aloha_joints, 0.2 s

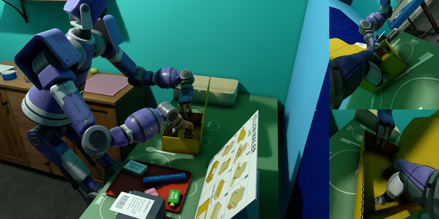R joints 64 23 -53 94 49 -62 -12, 498 15 776, 1 0 -100, 49 87 1, 71, tips 15 3 124, 23 88 125, 6 90 125, -10 41 65. L joints 44 33 -10 88 88 -81 -86, 485 184 802, 22 -30 -93, 2 95 -30, 4, tips 15 -39 122, 23 -58 124, 5 -58 125, -10 -43 56. Torso joints 413. Base. Camera 679 -955 1461, -23 85 -47, 97 25 -2
[0.775, 0.583, -0.169, 1.532, 1.533, -1.407, -1.508, 0.04, 0.015, -0.039, 0.122, 0.023, -0.058, 0.124, 0.005, -0.058, 0.125, -0.010, -0.043, 0.056, 1.116, 0.398, -0.920, 1.632, 0.854, -1.084, -0.206, 0.74, 0.015, 0.003, 0.124, 0.023, 0.088, 0.125, 0.006, 0.090, 0.125, -0.010, 0.041, 0.065, 0.413, 0.000, 0.000, 0.000]

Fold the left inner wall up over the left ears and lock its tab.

[0.844, 0.573, -0.196, 1.439, 1.568, -1.477, -1.450, 0.00, 0.019, -0.060, 0.112, 0.021, -0.045, 0.119, 0.005, -0.043, 0.117, -0.010, -0.043, 0.056, 1.104, 0.396, -0.928, 1.606, 0.856, -1.069, -0.223, 0.71, 0.015, 0.005, 0.124, 0.023, 0.089, 0.125, 0.006, 0.089, 0.126, -0.010, 0.041, 0.065, 0.412, 0.000, 0.000, 0.000]
